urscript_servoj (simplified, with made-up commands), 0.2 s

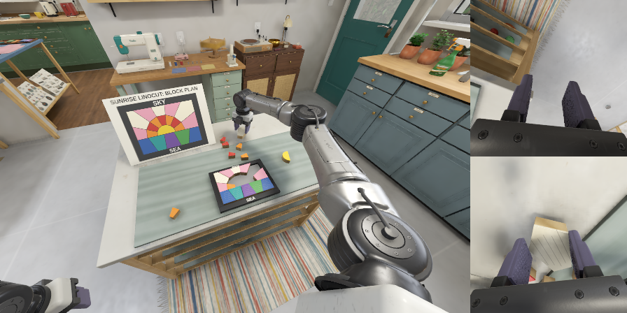R joints 82 68 -89 52 92 -82 -107, 511 -687 794, 0 0 -100, -100 -2 0, 51. L joints 83 34 -86 102 84 -91 47, 520 132 821, 0 1 -100, 35 94 1, 42. Torso joints 253. Base. Head -60 47. Camera 199 -69 1322, 34 -59 -74, -87 -50 0
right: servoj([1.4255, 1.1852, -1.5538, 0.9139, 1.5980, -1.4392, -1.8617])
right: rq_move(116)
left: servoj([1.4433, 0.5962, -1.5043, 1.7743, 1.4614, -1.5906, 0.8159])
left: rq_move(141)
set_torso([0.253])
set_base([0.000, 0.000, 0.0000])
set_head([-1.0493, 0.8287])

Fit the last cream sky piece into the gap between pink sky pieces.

right: servoj([1.4484, 1.1935, -1.5450, 0.9288, 1.5867, -1.4703, -1.8548])
right: rq_move(132)
set_base([0.000, 0.000, -0.0001])
set_head([-1.0466, 0.8291])
